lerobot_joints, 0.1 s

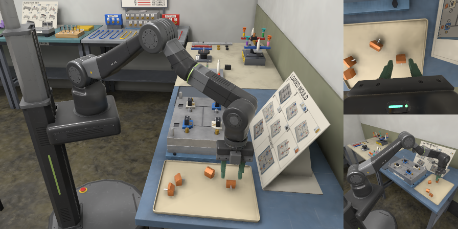R joints 48 70 41 0 69 -116, 480 -570 56, 0 0 -100, 93 -37 -1, 43. Torso joints 505. Base. Camera 104 -1207 687, 23 84 -49, 96 -28 -2
{"j1.pos": 48.3, "j2.pos": 70.0, "j3.pos": 41.3, "j4.pos": 0.0, "j5.pos": 68.9, "j6.pos": -116.4, "grip.pos": 39, "t1.pos": 504.5, "forward.pos": 0.0, "left.pos": 0.0, "turn_left.pos": 0.0}

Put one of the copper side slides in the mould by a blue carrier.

{"j1.pos": 48.3, "j2.pos": 70.3, "j3.pos": 41.3, "j4.pos": 0.0, "j5.pos": 68.6, "j6.pos": -116.3, "grip.pos": 39, "t1.pos": 504.5, "forward.pos": -0.1, "left.pos": 0.2, "turn_left.pos": 0.0}
